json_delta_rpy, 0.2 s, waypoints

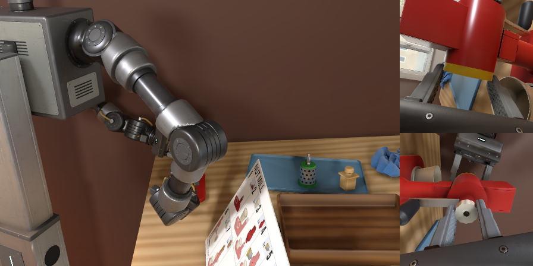R 239 -367 145, 89 45 0, -12 25 96, 30. L 354 -311 146, 1 -97 -23, -12 23 -97, 64. Base. Camera -780 -957 769, 82 42 -40, 44 -90 -4

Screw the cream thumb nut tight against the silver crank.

{"right": {"position": {"x": -0.4, "y": -1.1, "z": -0.6}, "rotation": {"roll": 23.0, "pitch": 11.7, "yaw": 1.9}, "grip": 0.19}, "left": {"position": {"x": -0.5, "y": -0.1, "z": -0.4}, "rotation": {"roll": 0.1, "pitch": -0.1, "yaw": 0.0}, "grip": 0.49}}
